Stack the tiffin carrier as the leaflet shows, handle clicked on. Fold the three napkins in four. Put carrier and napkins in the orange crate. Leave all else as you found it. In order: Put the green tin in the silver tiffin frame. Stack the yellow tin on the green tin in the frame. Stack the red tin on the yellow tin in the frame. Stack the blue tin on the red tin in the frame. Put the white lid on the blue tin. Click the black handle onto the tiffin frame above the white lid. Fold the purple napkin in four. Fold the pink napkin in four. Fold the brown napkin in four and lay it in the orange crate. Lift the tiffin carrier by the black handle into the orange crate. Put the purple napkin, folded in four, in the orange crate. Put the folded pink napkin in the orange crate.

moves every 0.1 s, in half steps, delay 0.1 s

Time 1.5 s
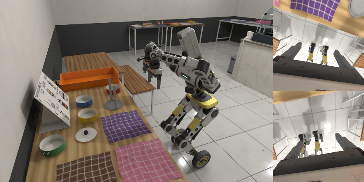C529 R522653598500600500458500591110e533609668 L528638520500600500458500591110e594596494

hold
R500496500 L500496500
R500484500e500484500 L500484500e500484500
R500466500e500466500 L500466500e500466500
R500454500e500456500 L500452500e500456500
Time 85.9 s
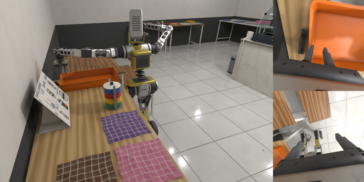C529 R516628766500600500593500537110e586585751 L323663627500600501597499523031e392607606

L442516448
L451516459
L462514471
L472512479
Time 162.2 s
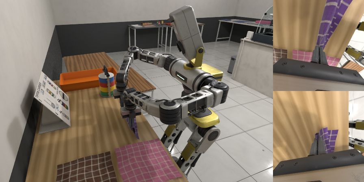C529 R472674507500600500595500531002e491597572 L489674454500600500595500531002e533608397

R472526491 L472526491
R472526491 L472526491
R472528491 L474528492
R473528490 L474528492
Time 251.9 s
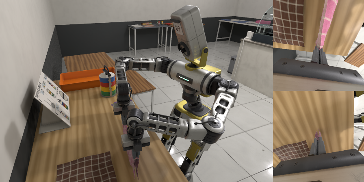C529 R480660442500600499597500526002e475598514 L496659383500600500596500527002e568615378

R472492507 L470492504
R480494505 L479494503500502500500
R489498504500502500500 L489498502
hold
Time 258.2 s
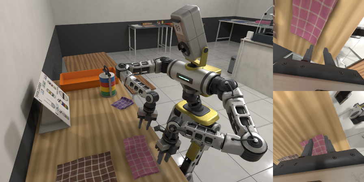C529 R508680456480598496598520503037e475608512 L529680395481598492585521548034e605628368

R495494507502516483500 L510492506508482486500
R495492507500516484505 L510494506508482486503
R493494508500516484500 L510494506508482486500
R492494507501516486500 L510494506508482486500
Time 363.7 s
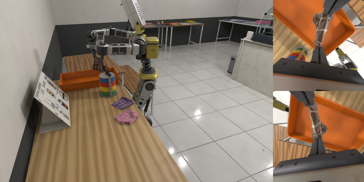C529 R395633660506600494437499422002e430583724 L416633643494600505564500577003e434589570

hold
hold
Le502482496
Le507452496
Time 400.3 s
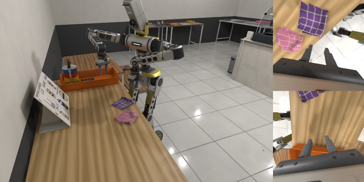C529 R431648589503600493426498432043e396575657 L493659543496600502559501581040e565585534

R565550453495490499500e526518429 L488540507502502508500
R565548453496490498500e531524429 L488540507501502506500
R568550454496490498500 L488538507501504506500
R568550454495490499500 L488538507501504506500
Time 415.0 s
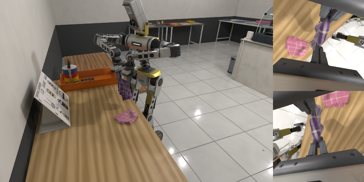C529 R466647556510599492438500422009e420581620 L483647542491599508562500579003e559582534

hold
hold
hold
hold
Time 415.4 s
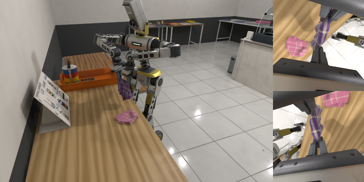C529 R466647556510599492438500422009e420581620 L483647542491599508562500579003e559582534

R495496512 L494496510502500499500
R488492523502498499500 L491492524502498499500e487488501
R480488537502496499500 L484488540502496499500e479486500
R475484549503496498500 L478484550503494498500e466484501
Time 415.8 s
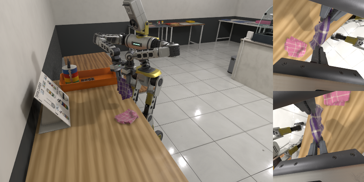C529 R464645559511599493438501421009e418580621 L481646545491599508561499579003e558581534

R469480562503494498500 L471480565504494495500
R463478572503492498500 L465476576502492496500
R460476579505492497500 L464474581503492498500
R460474579505492497500e456486567 L465474583505492497500
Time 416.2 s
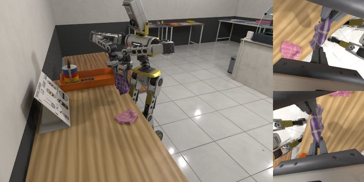C529 R457641573512599495442503418009e409578631 L475641559493599510557496582003e549577534

R462474578505492497500e461486569 L465474583505492497500
R462478578505492497500e463490572 L465476583505492497500
R462482578507492496500e468496572 L464482581505494497500
R461488576505492497500 L464488581505494497500
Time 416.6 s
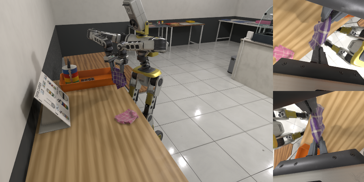C529 R449636589515599499447507415009e400575647 L467636577494599513552492585003e536573536

R462496578505492497500 L464494581506492499500e434484529
R462498575506492499500 L464496578506492499500
R467500567506494499500 L469498571503492498500
R474500554505494497500 L474500559503494498500
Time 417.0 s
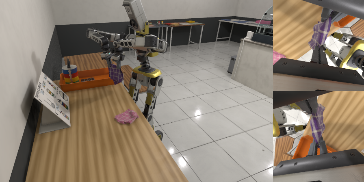C529 R441635604516599503452511413009e394577663 L460635592495599516548488587003e522570542

R480500542 L481500543504496500500
R487500529 L488500530
R492500514503498501500 L493500516
hold
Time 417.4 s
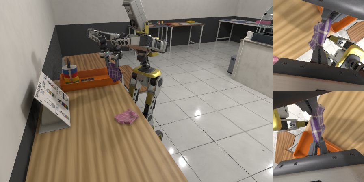C529 R436635613518598506454513412009e392579673 L456635603495598518545486588003e513569546

hold
hold
hold
B500500497
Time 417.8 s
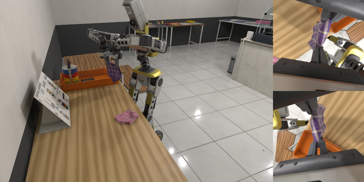C529 R436635613517598507455514412009e392579673 L456635603495598518545486588003e513569547

B500500489
B500500478
B500500466
R499500503 B500500454
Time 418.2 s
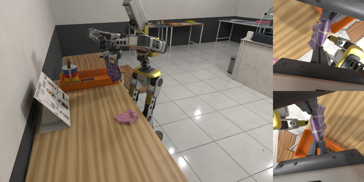C529 R435635617518598506451514414009e393579677 L453635605496598519548486586003e509569547

L499500503 B500500444
B500500436
B500500430
B500500425
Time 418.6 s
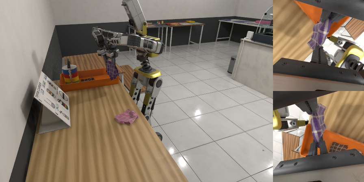C529 R430635632518598503437514423009e398579696 L446635617499598519562486577003e493569549

B500500422
R501500502500502500495 B500500421
R501500502500502500495 B500500422
R500500500 L500500500 B500500424
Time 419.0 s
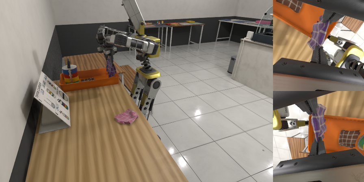C529 R427635652519598498421514441002e411579722 L440635634504598519578486560003e470569557

B500500428
B500500435
B500500443
B500500452
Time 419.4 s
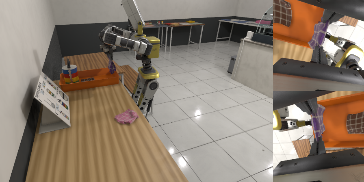C529 R429635668518598495411514456002e429579743 L438635648507598517588486545003e451569569

R499500498500498500500 B500500463
B500500474
L501500497 B500500486
hold
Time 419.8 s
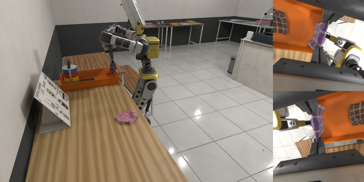C529 R431635679517598493407514467002e440579752 L438635658509598516593486534003e442569577

L499500498
L499500498
R500500500
hold
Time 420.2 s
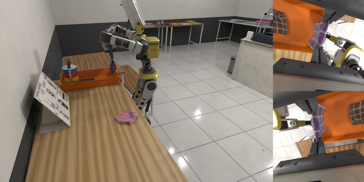C529 R431635679517598493407514467002e441579752 L438635657509598517593486534003e441569577

hold
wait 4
R496520498503500489500 L496520498503500489500
R493544495508500477500 L494544497508500477500
R488566495510500473500 L488566495510500473500
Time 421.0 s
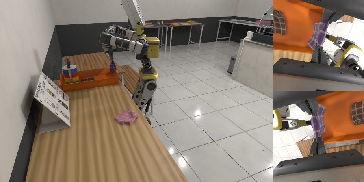C529 R431638678522597494408519467002e440580752 L438637657514597518592480533003e441571577

R491574496510498473500 L489576497511500475500
R492574498509498479500 L492572498509500479500e491564496
R488566495505500485500 L491564496504500484500e494552501
R484552493502500492500 L484552493504500491500e497540502
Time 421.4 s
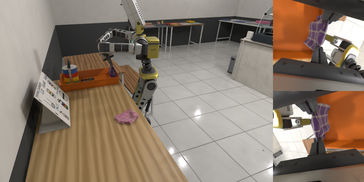C529 R429653677539592501413537468002e433588744 L436652656531592524587462531003e438586575

R479540491501500495500 L479542491501500495500e498532501
R473534490 L473534490e498522501
R469534490 L469534490
R458542487502500499500 L460542486502500499500
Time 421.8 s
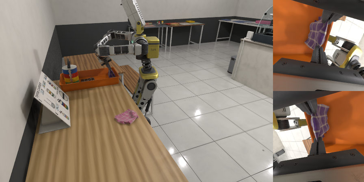C529 R425661676543590502414541469002e430593738 L432660655535590525586459531003e438594575

R448550482501500497500e481524451 L450552481501500497500
R444558479502500496500 L441558479501500497500
R441560479502502496500 L440560480502500496500
R437562479501500495500 L439560478503500494500
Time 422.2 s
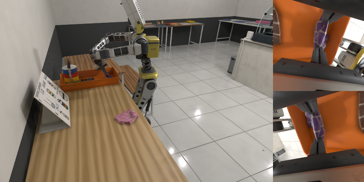C529 R413672671545589503416544469002e426598729 L420672651536589526585457531003e437600578

R431558477501500495500 L433558476503500494500
R440552480501500495500 L440552480501500495500
R452544481502500496500 L452544484501498497500
R471528489 L469528490
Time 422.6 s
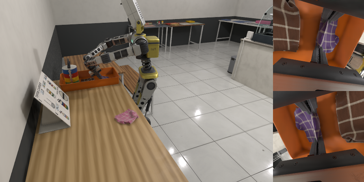C529 R400684667549587504418548470002e424609711 L407684646541587528582451529003e438611587

R488512495 L487512494500500500500
hold
R498500501
L498500501
hold
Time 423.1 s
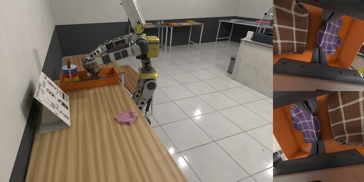C529 R398687666549587505418548470002e425612702 L405687645542587528582451529003e438614592

hold
R503494501 L503494501499500503500
R505488501499500503500 L505488501
R508480502497500506500 L508482502499500505500
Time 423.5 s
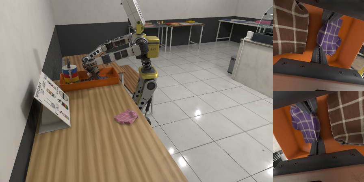C529 R398687666549587505418548470002e425612703 L405686645541587528582452530003e438614592

R509476504495500507500 L511476503497500506500
R515472505493502508500 L514468504493500508500
R519472505489504509500 L516464504490502510500
R520474507482506508500 L516462504485504511500
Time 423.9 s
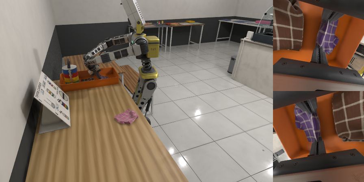C529 R399682666545589502416544469002e424608713 L406682646537589526584456531003e437609586

R522478506478508506500 L516462504483506507500
R523478503475508505500 L515462503481506507500
R522478501475508505500 L518462503481506507500e494454513
R522480501475508505500e525494564 L518462503481506507500
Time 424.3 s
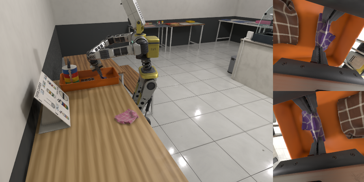C529 R405676668539591486411533468002e427605729 L410673647531594513588466533003e436601585

R522480501472508504500e528498560 L518462503479506508500
R521478500472506504500e527498554 L516462504479506508500
R521480500475504505500 L516462504481504507500
R519480496475504505500 L517462502480504505500
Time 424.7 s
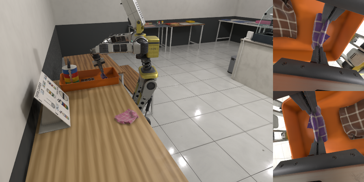C529 R409672668534588466408523467002e432604742 L414665648526597498591476533003e435592589

R519480496474504503500 L517462502480504505500
R519480496472504504500 L518462503479502508500
R519478496473504506500 L516462504479502508500
R518478494473502506500 L516462504479502508500
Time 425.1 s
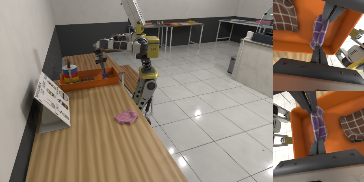C529 R413668667531582452407515466002e439606751 L417658648522596485593484534003e435585594

R517478493475502505500 L518462503481502507500
R516478491474500503500 L518462503481502507500
R514476492474500503500 L516462504480500505500e509468536
R513476490475500501500 L513462502480500502500
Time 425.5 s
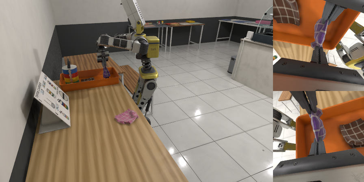C529 R417663666526571434406504466002e445608757 L421649649515594468594496534003e436579601

R512476489476500495500 L509462499482500497500
R508476486477500492500 L506462499484500493500
R506476487479500491500 L502462499485500495500
R505478488482500492500 L499466498486500496500
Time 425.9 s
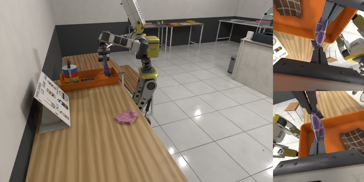C529 R419657663528557423406500466002e449610760 L424641649517588456594499534003e438574608

R504480491485500495500 L501472497488500495500
R502486492489500497500 L501480497491500496500
R503490494492500498500 L500486500494500497500
L500492500
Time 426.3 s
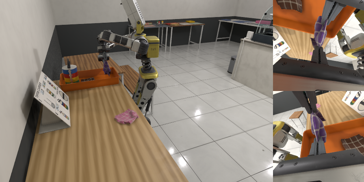C529 R420653661530548417406500466002e450612760 L424635649519584449594499534003e439573612

hold
hold
L499500498
hold
hold
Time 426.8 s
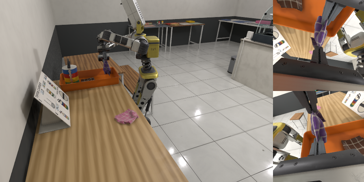C529 R420653661530545416406500466002e450613760 L424634649520583448594499535003e439573612

hold
R498498504503500501500
R497494506508500502500
R495490512515500505500
R495488515517500506500
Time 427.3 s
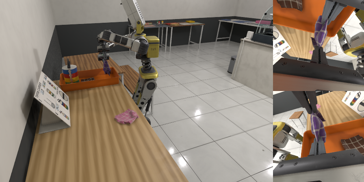C529 R420652661530549418406500466002e450612760 L424634649520583448594499535003e439573612

R495486515520500507500e494464506
R495484515520500507500
R495486512517500506500
R497488511515500505500
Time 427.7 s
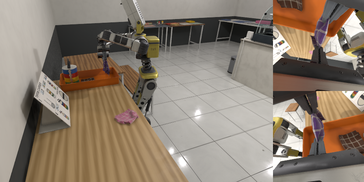C529 R419649665527562426406500466002e449605761 L424634649520583448594499535003e439573612

R499492505509500504500
R499496503505500501500
hold
hold
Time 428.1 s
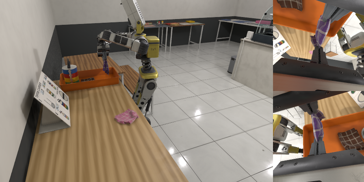C529 R418647666525567430406500466002e448603761 L424634649520583448594499535003e439573612

R500500500
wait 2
L501500502
R506502503 L506502503
R513506506 L512504509
R522510510498500501500 L520506514
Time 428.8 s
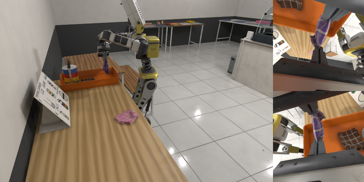C529 R419648666525567430406500466002e448602762 L424634649520583448594499535003e439573612

R529514513497500499500 L526508517501502502500
R536516518497500499500 L535510521e504496511
R542518520497500499500 L540512525e506496515
R539518519497500499500 L537512525502498499500
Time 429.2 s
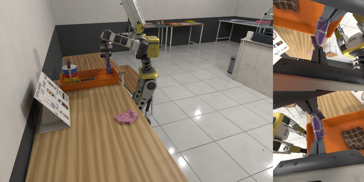C529 R426651669525565429406500466002e453603765 L431636653519583448594500534003e440573614

R531516514 L530510520
R522512510499498498500 L521506513502498499500
R517508509500496496500 L515504510502498499500
L508502507
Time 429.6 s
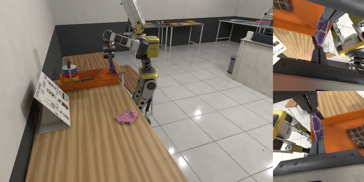C529 R432654672527564428406501466002e459603769 L436638657520584449594499535003e440574617

R503502501 L504502502
hold
hold
hold
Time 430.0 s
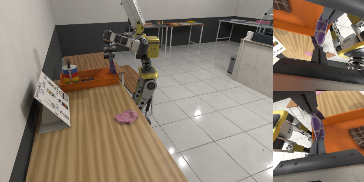C529 R433654673528564428406502465002e459604769 L437638658520584450594499535003e440574617

hold
R497500502504500502500 L500506496504500500500
R493502504506500503500 L499514494507500500500
R495510503506498499500 L499522494506498499500
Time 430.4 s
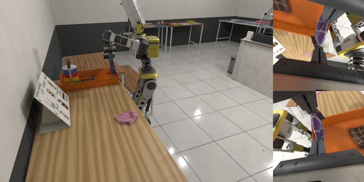C529 R432654673527565429406501465002e459603769 L437639657520585451594498535003e440574616

R498522501504496495500 L499526498504496495500
R497530499503496494500 L495530499503496494500
R492532498503498494500 L486532496503496494500
R484532496503500494500 L479532491504500495500
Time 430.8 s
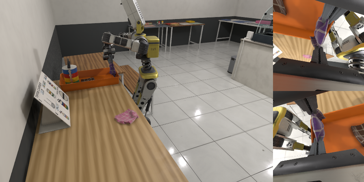C529 R431659673531567432407506463002e456605767 L436645657524586454593494537003e439578614

R477532492506504494500 L471530489506504494500
R473532490510508497500 L465532488509508495500e496514489
R471532489514510496500 L461534485512510497500
R468530489517512497500e470500476 L459534485515512498500
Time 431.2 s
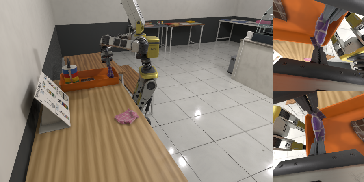C529 R427665672532568434407511466002e452608763 L431651655526587457593489535003e437582612

R468530489518514499500e469496474 L456532484520514498500
R468530489520514498500 L456532484521514497500
R469528490523514496500 L456534484523514496500
R469528490525516495500 L454534485523516496500
